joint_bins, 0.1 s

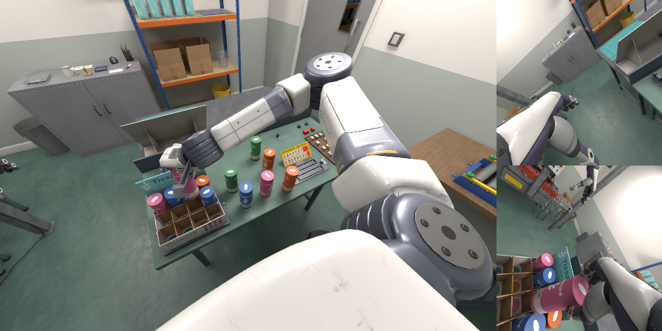R joints 99 35 -110 123 38 -57 62, 519 -35 309, 30 -9 -95, 72 68 16, 35, tips 15 12 125, 15 81 125, 6 45 63, -10 43 56, -22 42 51. L joints 85 51 -78 68 -107 61 -162, 713 396 350, 0 0 -100, -100 0 0, 96, tips 15 12 123, 21 -106 124, 4 -106 125, -13 -107 122, -28 -104 102. Torso joints 829. Base. Camera 116 -41 737, 55 -35 -76, -53 -85 0

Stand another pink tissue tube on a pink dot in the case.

118 125 125 125 115 128 133 53 128 128 128 128 128 128 128 128 128 128 128 128 128 128 128 127 128 128 128 128 127 129 255 128 128 128 128 128 128 128 128 128 128 128 128 128 128 128 130 128 128 128
